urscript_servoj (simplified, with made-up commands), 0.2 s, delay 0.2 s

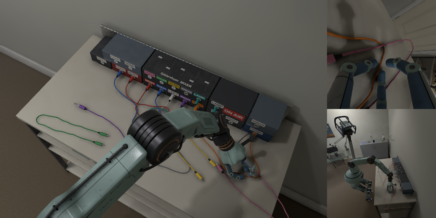R joints 19 60 71 120 -50 4, 518 -384 20, -11 -70 -70, -90 -23 36, 22, tips 0 -19 146, 17 9 146, -16 10 146. Torso joints 234. Base. Camera 64 -262 1046, 46 24 -86, 48 -88 2
servoj([0.3353, 1.0456, 1.2350, 2.0950, -0.8668, 0.0642])
rq_move(216)
set_thumb([0.000, -0.019, 0.146])
set_index([0.017, 0.009, 0.146])
set_middle([-0.016, 0.010, 0.146])
set_torso([0.234])
set_base([0.000, 0.000, 0.0000])

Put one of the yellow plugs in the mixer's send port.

servoj([0.3248, 0.9763, 1.2756, 2.1228, -0.8936, 0.0399])
rq_move(214)
set_thumb([0.000, -0.019, 0.147])
set_index([0.016, 0.010, 0.146])
set_middle([-0.017, 0.010, 0.146])
set_base([0.000, 0.000, -0.0001])
